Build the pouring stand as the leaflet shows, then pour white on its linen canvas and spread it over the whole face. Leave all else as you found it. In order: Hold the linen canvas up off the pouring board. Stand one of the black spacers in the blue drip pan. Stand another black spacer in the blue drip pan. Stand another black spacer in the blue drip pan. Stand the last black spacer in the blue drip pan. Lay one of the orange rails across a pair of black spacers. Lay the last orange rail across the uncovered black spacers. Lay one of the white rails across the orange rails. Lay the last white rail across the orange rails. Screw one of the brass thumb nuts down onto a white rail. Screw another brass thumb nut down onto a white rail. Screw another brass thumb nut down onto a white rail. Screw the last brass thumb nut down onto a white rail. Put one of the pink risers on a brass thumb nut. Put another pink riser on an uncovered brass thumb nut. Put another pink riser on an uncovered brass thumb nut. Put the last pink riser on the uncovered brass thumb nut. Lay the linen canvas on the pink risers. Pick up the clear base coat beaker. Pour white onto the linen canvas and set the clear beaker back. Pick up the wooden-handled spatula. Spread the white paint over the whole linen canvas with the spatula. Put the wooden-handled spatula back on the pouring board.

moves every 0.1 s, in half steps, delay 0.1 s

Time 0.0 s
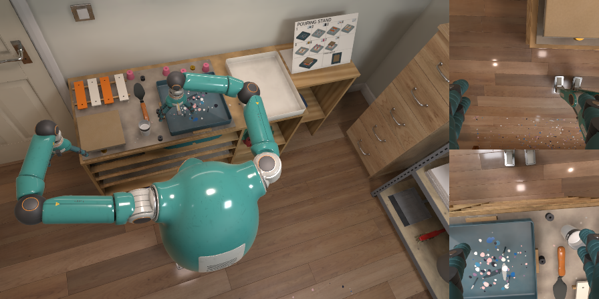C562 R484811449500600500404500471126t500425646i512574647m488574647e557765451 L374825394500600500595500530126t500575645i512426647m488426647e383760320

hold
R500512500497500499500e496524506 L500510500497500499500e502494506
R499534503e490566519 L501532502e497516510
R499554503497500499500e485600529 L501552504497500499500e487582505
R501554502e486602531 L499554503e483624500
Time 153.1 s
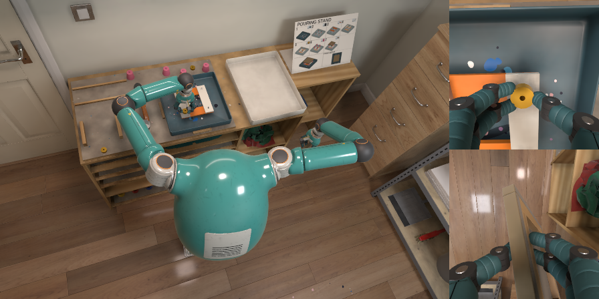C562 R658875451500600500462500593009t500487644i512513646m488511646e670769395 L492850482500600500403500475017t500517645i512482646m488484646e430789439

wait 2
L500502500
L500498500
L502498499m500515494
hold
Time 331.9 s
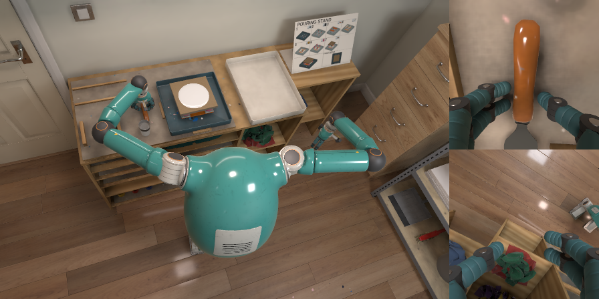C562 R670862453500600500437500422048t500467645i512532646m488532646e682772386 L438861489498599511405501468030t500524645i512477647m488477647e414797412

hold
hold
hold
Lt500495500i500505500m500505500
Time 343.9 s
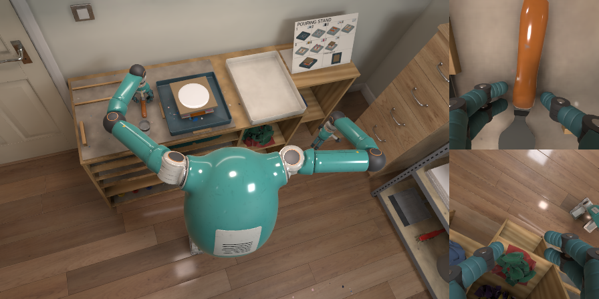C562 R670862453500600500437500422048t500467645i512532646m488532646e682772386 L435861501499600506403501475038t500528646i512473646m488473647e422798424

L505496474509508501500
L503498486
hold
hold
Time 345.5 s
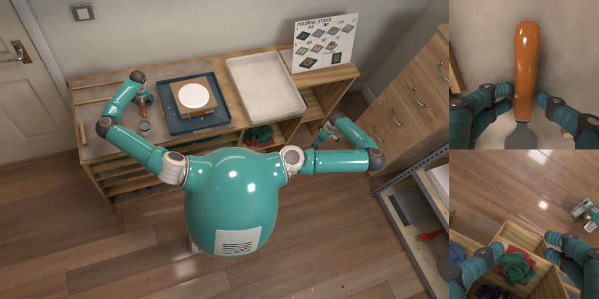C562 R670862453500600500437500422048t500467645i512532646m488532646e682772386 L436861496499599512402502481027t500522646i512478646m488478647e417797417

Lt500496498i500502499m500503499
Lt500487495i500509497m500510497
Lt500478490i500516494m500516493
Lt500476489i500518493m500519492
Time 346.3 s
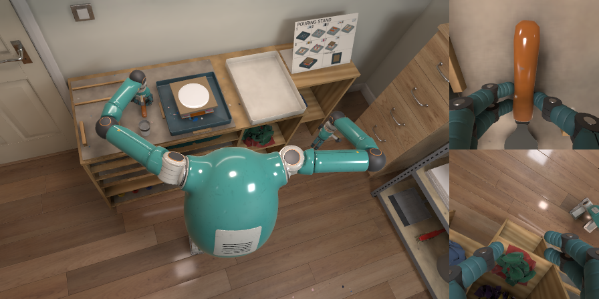C562 R670862453500600500437500422048t500467645i512532646m488532646e682772386 L436859496499599512402502481020t500518645i512481646m488481646e417796417

L500478500
hold
hold
hold
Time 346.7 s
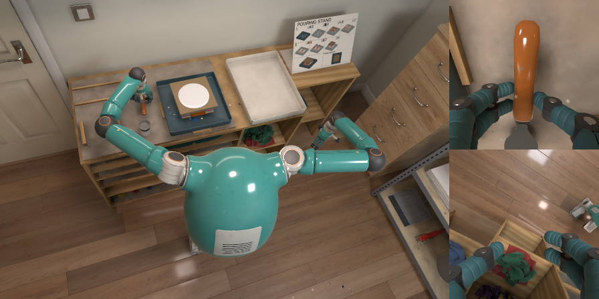C562 R670862453500600500437500422048t500467645i512532646m488532646e682772386 L437855496499599512402502481020t500518645i512481646m488481646e417794417

L502476499
L508448499500502500500
L523418500500504500500e503462507
L538402498497506499500
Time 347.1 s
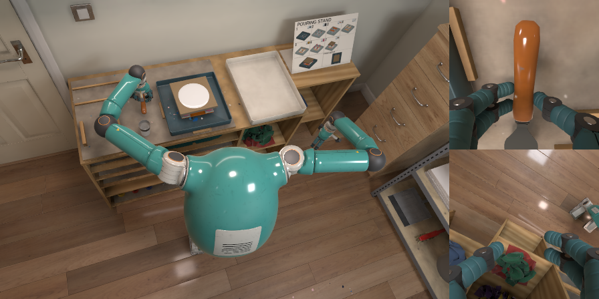C562 R670862453500600500437500422048t500467645i512532646m488532646e682772386 L437850496499599512402502481020t500518645i512481646m488481646e416792417

L548398497497510499500
L550412496497520499500
L548448497496552500500
L548478497491584499500
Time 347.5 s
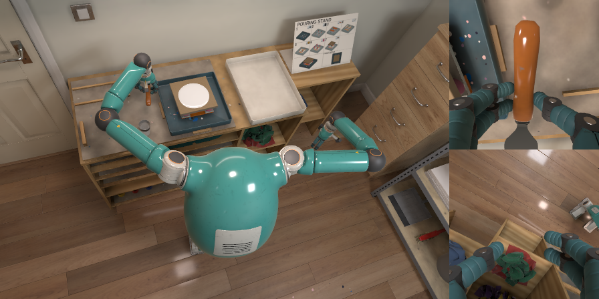C562 R670862453500600500437500422048t500467645i512532646m488532646e682772386 L446830495501599511401502490020t500518645i512481646m488481646e419784420

L555494498489598500500
L565498497490598502500
L581502495491600504500
L592502493491598505500
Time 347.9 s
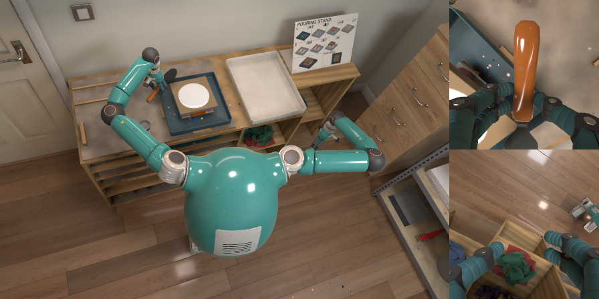C562 R670862453500600500437500422048t500467645i512532646m488532646e682772386 L458827494505600502415503553020t500518645i512481646m488481646e424785427

L581506493493582505500
L556508496495560504500e529492525
L527508498498534501500e515488511
hold
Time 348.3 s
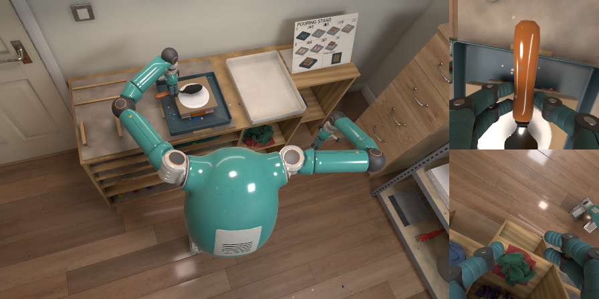C562 R670862453500600500437500422048t500467645i512532646m488532646e682772386 L475828493500600495460504592020t500518645i512481646m488481646e432785436

L500502500
hold
L500500500
L496512495500498504500
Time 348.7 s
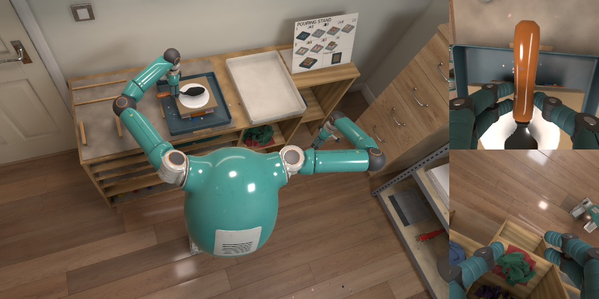C562 R670862453500600500437500422048t500467645i512532646m488532646e682772386 L476829493500600495465505594020t500518645i512481646m488481646e433784436

L493526494501498508500
L497530497500500506500
L503522507
L512512525
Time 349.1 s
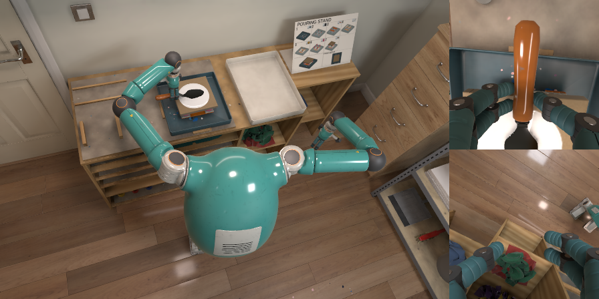C562 R670862453500600500437500422048t500467645i512532646m488532646e682772386 L475833492496600495465503593020t500518645i512481646m488481646e432786436

L517504540
L515500552
L508500548
L482500520
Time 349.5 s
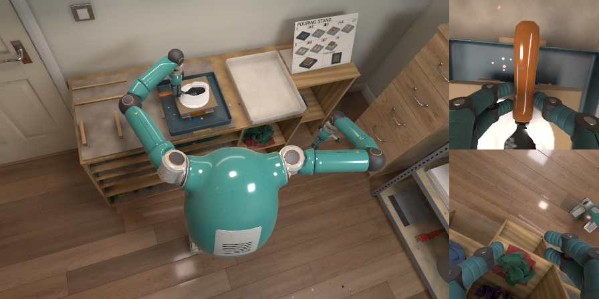C562 R670862453500600500437500422048t500467645i512532646m488532646e682772386 L478834499497600495465504594020t500518645i512481646m488481646e439787441

L456500487
L440500467
L441500462
L450500459
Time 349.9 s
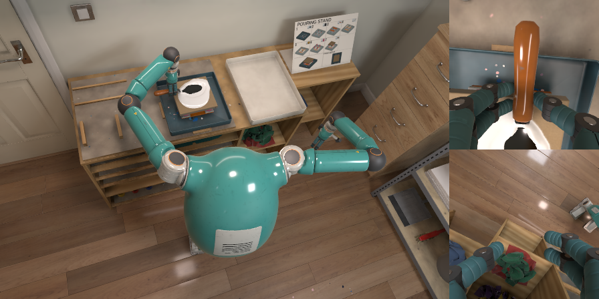C562 R670862453500600500437500422048t500467645i512532646m488532646e682772386 L470834499496600495465503594020t500518645i512481646m488481646e435787438

L467500453
L495498446
L522498445
L539500451
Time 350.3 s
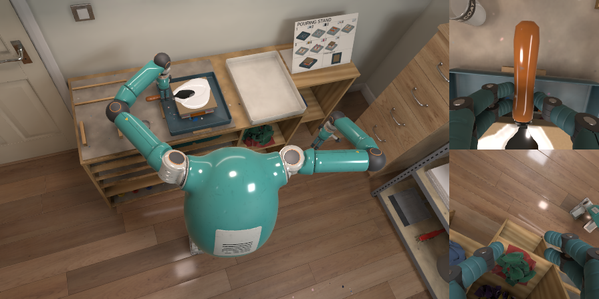C562 R670862453500600500437500422048t500467645i512532646m488532646e682772386 L464834489496600496465503594020t500518645i512481646m488481646e426786430

L549500466
L555500494
L560500518
L561500530
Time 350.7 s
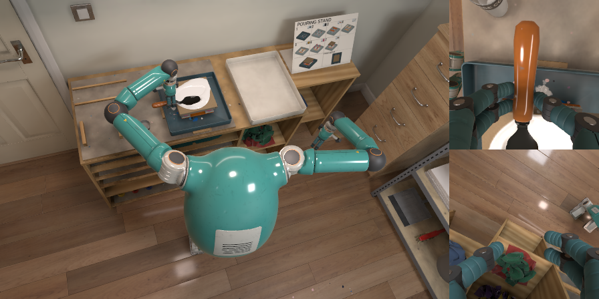C562 R670862453500600500437500422048t500467645i512532646m488532646e682772386 L473834482496600496465503594020t500518645i512481646m488481646e426786430

L560500533
L560500533
L555500533
L530498540
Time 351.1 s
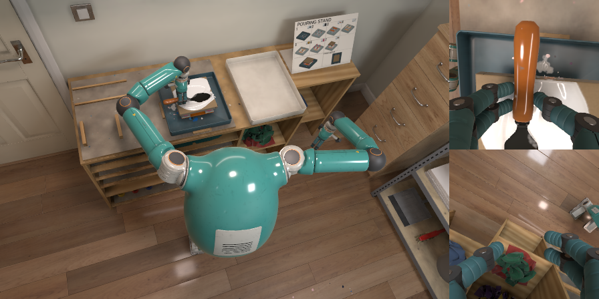C562 R670862453500600500437500422048t500467645i512532646m488532646e682772386 L486835489496600495465503594020t500518645i512481646m488481646e437788439

L502500551
L478500555
L469500554
L474500557
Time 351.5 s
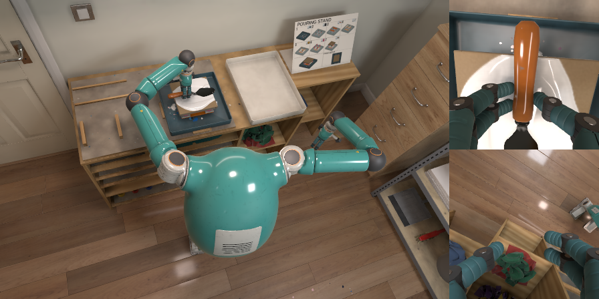C562 R670862453500600500437500422048t500467645i512532646m488532646e682772386 L488834499496600495465504593020t500518645i512481646m488481646e444787445

L486500559
L488500558
L483500551t500478490i500519492m500519492
L466500524
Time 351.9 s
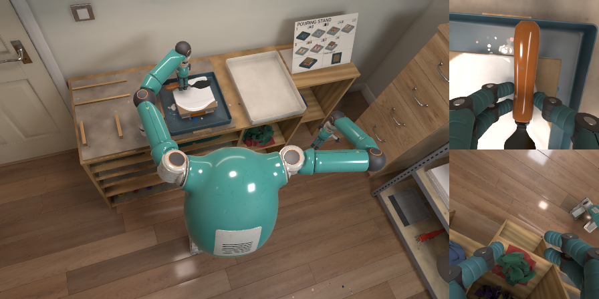C562 R670862453500600500437500422048t500467645i512532646m488532646e682772386 L484834511497600495465504594020t500518645i512481646m488481646e452786449

L451498495
L439500480
L440500478
L443500479
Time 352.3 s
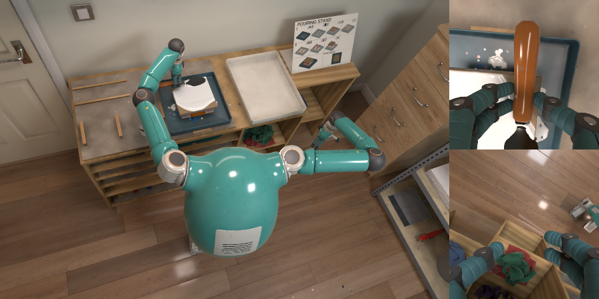C562 R670862453500600500437500422048t500467645i512532646m488532646e682772386 L475834513496600495465503594020t500518645i512481646m488482646e449786447

L444500481
L443500479
L441500480
L441500480
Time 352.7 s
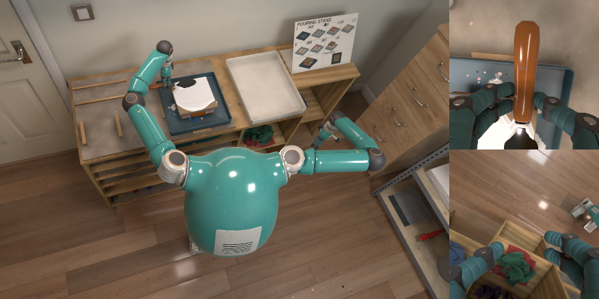C562 R670862453499600500437500422048t500467645i512532646m488532646e682772386 L463834508497600495465503594020t500518645i512481646m488482646e440786441

L445500478
L451500473
L463500465
L487500456
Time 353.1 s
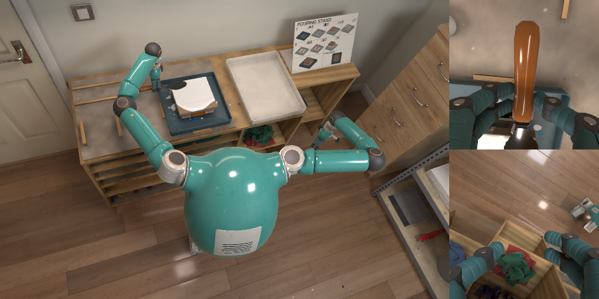C562 R670862453499600500437500422048t500467645i512532646m488532646e682772386 L451834504496600495465503594020t500518645i512481646m488482646e432786435

L510498447
L519500444
L521500443
L520500441
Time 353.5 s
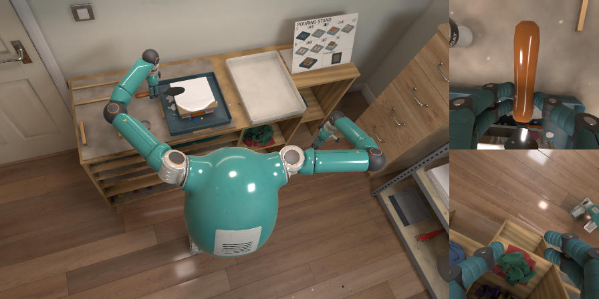C562 R670862453499600500437500422048t500467645i512532646m488532646e682772386 L451834493496600496465503594020t500518645i512481646m488482646e424785427

L521500443
L521500443
L521500443
L521500443
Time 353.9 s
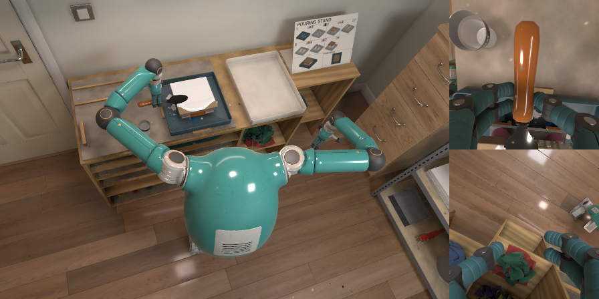C562 R670862453500600500437500422048t500467645i512532646m488532646e682772386 L455834481496600496465502594020t500518645i512481646m488482646e419784420

L522500445
L529498459e493488488
L539500474
L550500496498500501500
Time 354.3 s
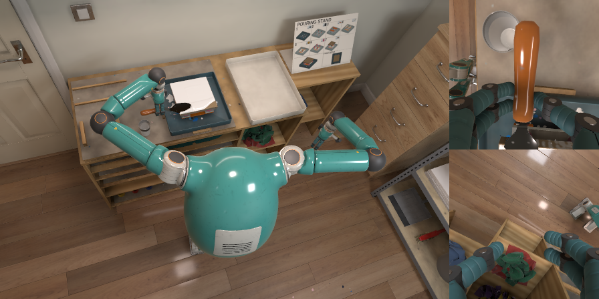C562 R670862453500600500437500422048t500467645i512532646m488532646e682772386 L461835469496600496465503594020t500518645i512481646m488482646e415782415

L556498513
L557500521
L557500521
L557500521
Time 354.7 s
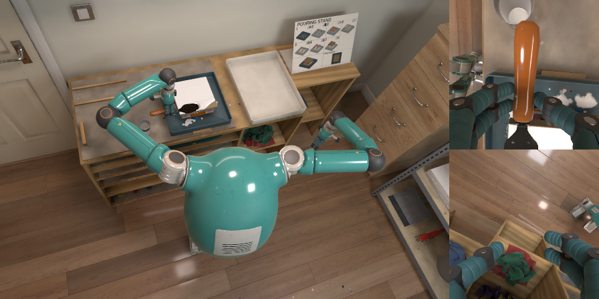C562 R670862453500600500437500422048t500467645i512532646m488532646e682772386 L472834471496600495465503593020t500518645i512481646m488482646e420784423

L557500521
L557500521
L557500521
L557500521
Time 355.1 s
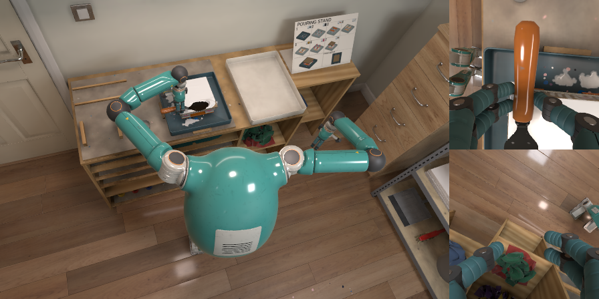C562 R670862453500600500437500422048t500467645i512532646m488532646e682772386 L484834475496600495465503593020t500518645i512481646m488482646e428786432

L553500523502500499500
L538500533
L519500544
L498500552
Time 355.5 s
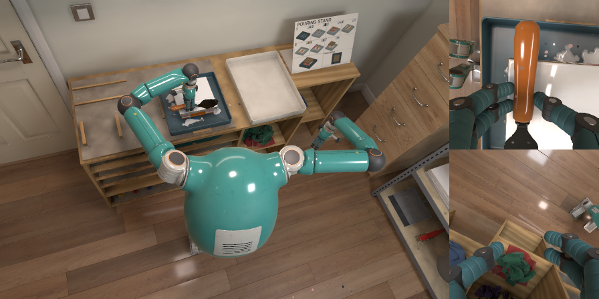C562 R670862453500600500437500422048t500467645i512532646m488532646e682772386 L495835481496600495465503593020t500518645i512481646m488482646e437787440

L484500555
L481500556
L481498558
L479494557
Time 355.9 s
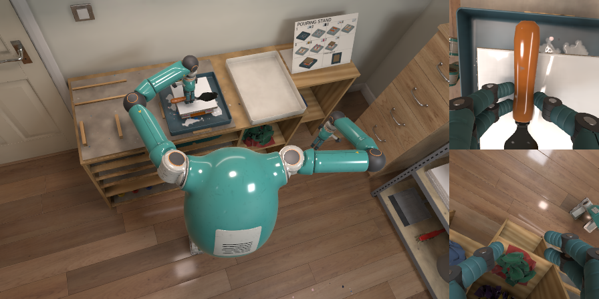C562 R670862453500600500437500422048t500467645i512532646m488532646e682772386 L493834492496600495465503593020t500518645i512481646m488482646e442787443

L474486550
L468470527
L462450502501500497500e482466487
L457436482503500497500e464448473
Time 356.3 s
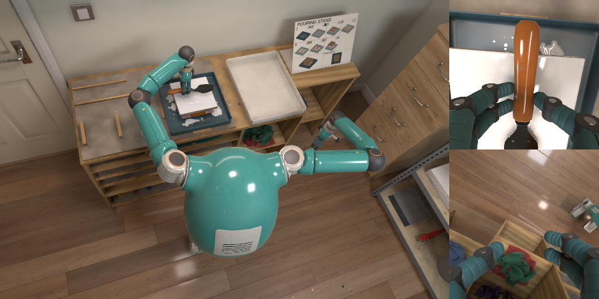C562 R670862453500600500437500422048t500467645i512532646m488532646e682772386 L488831502496600495465503594020t500518645i512481646m488482646e446785446

L457432471503500497500e460448468
L466444472501500497500
L473458480e477474479
L486478492499500498500e489482487
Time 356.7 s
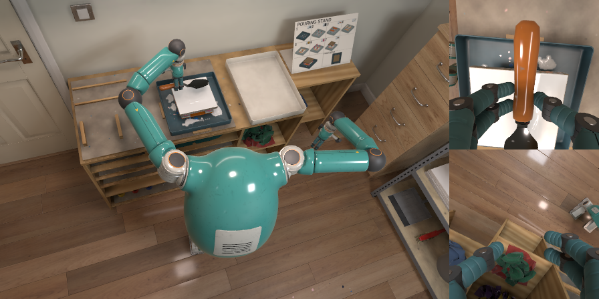C562 R670862453500600500437500422048t500467645i512532646m488532646e682772386 L479818497499600497465503594020t500518645i512481646m488482646e438776439

hold
hold
L502502499
hold
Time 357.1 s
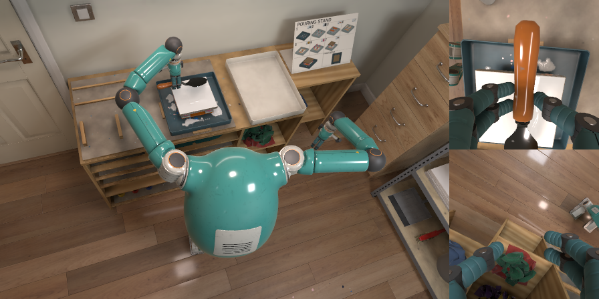C562 R670862453500600500437500422048t500467645i512532646m488532646e682772386 L477815496500600497465503594020t500518645i512481646m488482646e437773438

hold
L479500495502476499500
L456500491504450499500
L431500488505428496500
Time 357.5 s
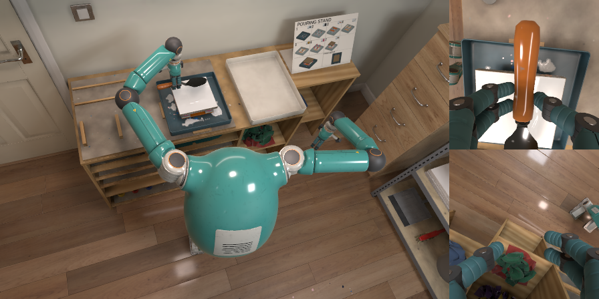C562 R670862453500600500437500422048t500467645i512532646m488532646e682772386 L476815496500600497459503591020t500518645i512481646m488482646e436773437

L421500483505412496500
L421500483505406496500
L430500486507406497500
L444500489508406499500
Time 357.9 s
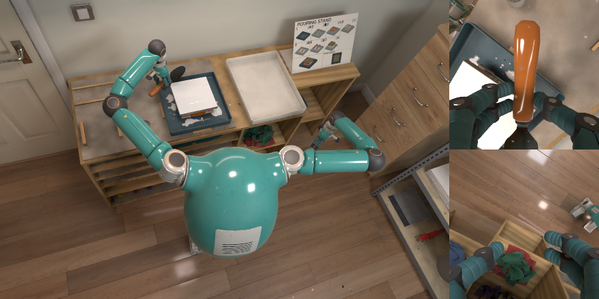C562 R670862453500600500437500422048t500467645i512532646m488532646e682772386 L461815493503600502414502551020t500518645i512481646m488482646e425773427

L453504490507406502500
L458518490505418502500
L462536491504438500500
L470568494503464501500
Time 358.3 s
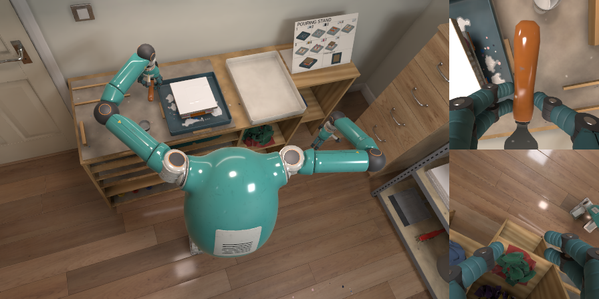C562 R670862453499600500437500422048t500467645i512532646m488532646e682772386 L450817491500600509401501488020t500518645i512481646m488482646e420773419

L474598495500484500500e485524482
L474616495500494500500e486532486
L474616495e486536486
L476614494500496500500e490538491
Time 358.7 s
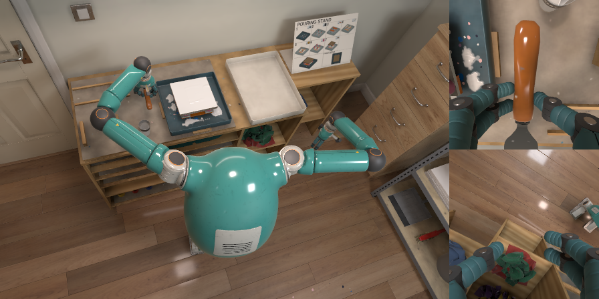C562 R670862453500600500437500422048t500467645i512532646m488532646e682772386 L444836490498600509404501471020t500518645i512481646m488482646e416778415

L478604493e493536494
L481578496502498499500e497524497
L488558496500498500500
L496526500
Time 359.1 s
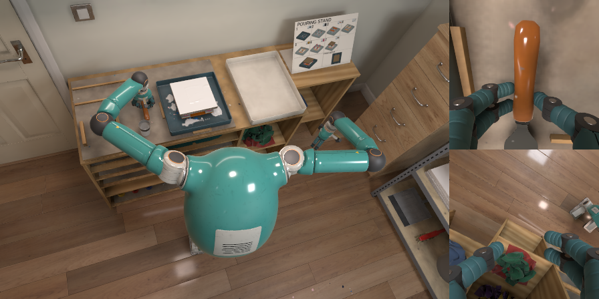C562 R670862453500600500437500422048t500467645i512532646m488532646e682772386 L439858488498600509405501469020t500518645i512481646m488482646e415785414

L500508500
hold
L500500500
Lt500483494i500515495m500514495
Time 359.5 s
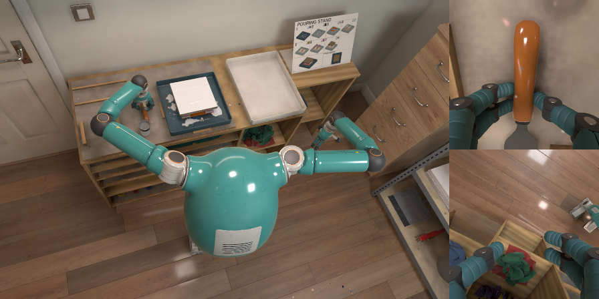C562 R670862453500600500437500422048t500467645i512532646m488532646e682772386 L438861488498600509405501468020t500518645i512481646m488482646e415786414

Lt500494498i500505498m500505498
Lt500501500i500499500m500499500
Lt500502499i500498500m500498500
Lt500503499i500497500m500497500
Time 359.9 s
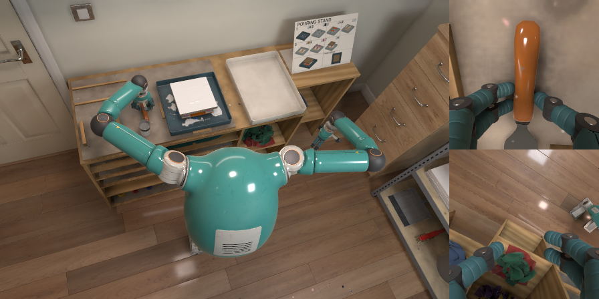C562 R670862453500600500437500422048t500467645i512532646m488532646e682772386 L438861488498600509405501468022t500520645i512480646m488481646e415786414

Lt500503500i500496500m500496500
Lt500507500i500493500m500494500
Li500495500
Lm500496500
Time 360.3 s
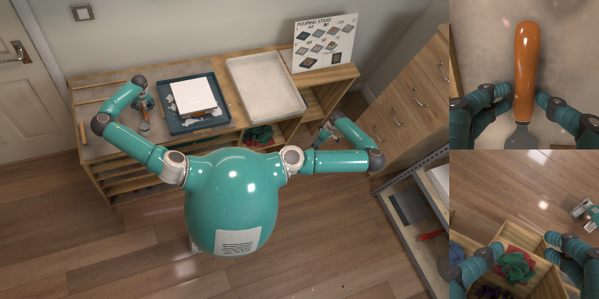C562 R670862453500600500437500422048t500467645i512532646m488532646e682772386 L438861488498600509405501468031t500524645i512476646m488477646e415786414

hold
L500496500
L500480500
L502460499
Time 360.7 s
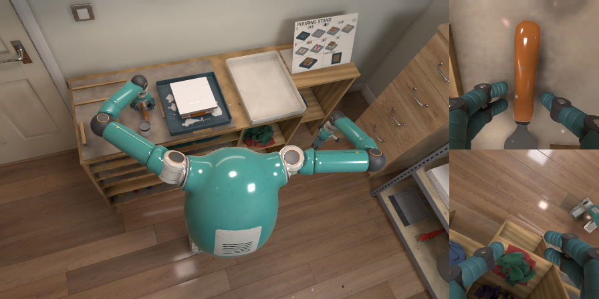C562 R670862453500600500437500422048t500467645i512532646m488532646e682772386 L438861488498600509405501468038t500529645i512473646m488473646e415786414

L506434493
L511414485
L519400476
L525396469500502500500
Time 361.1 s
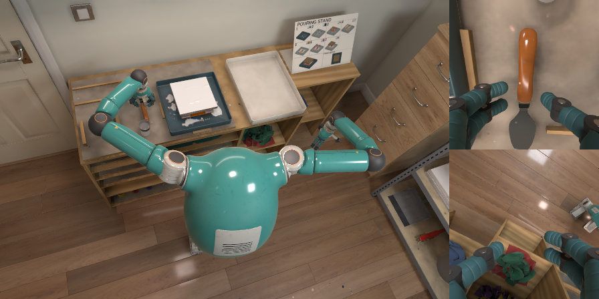C562 R670862453500600500437500422048t500467645i512532646m488532646e682772386 L439848487498599510405501468038t500529645i512473646m488473646e414781412

L528398462498504501500
L535410452496508500500
L552444433491516499500
L563480418489524498500
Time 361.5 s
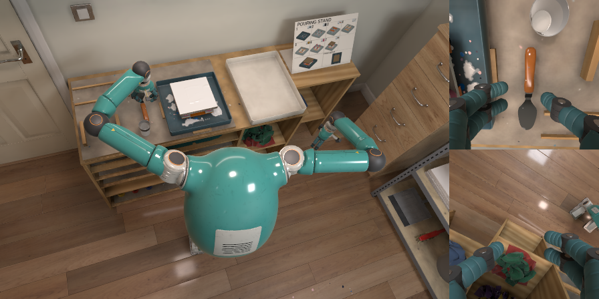C562 R670862453500600500437500422048t500467645i512532646m488532646e682772386 L446827478498600509404501471038t500529645i512473646m488473646e413773407

L564498416489522498500e496482478
L561502419490518497500e497484482
L549502437493512498500
L531502458496508500500
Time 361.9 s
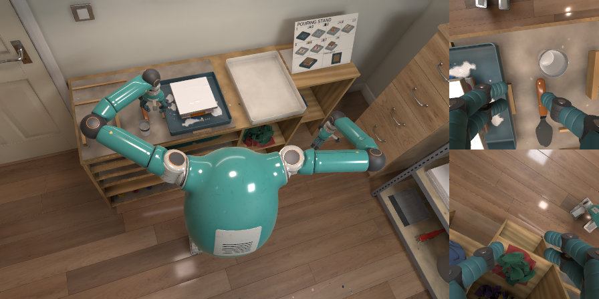C562 R670862453500600500437500422048t500467645i512532646m488532646e682772386 L459824461499600502401500486038t500529645i512473646m488473646e412770402

L516500481497504499500
hold
L500500500
hold
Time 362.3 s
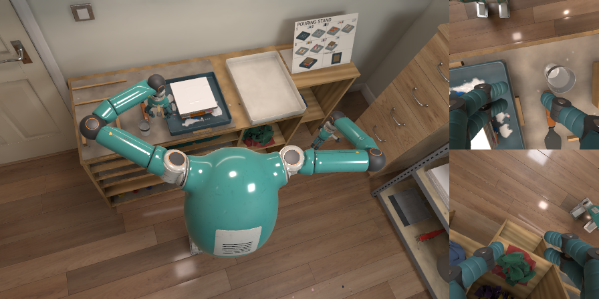C562 R670862453500600500437500422048t500467645i512532646m488532646e682772386 L463824455500600501401500490039t500529645i512473646m488473646e412769401

hold
hold
hold
hold
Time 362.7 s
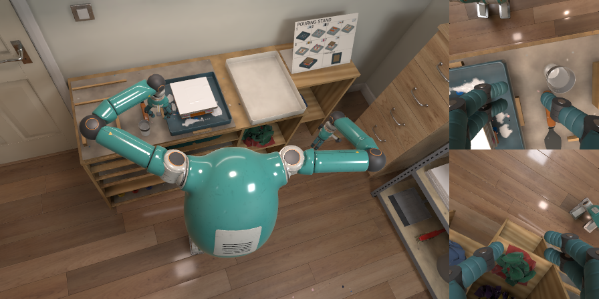C562 R670862453500600500437500422048t500467645i512532646m488532646e682772386 L463824455500600500401500490039t500529645i512473646m488473646e412769401

hold
hold
hold
hold
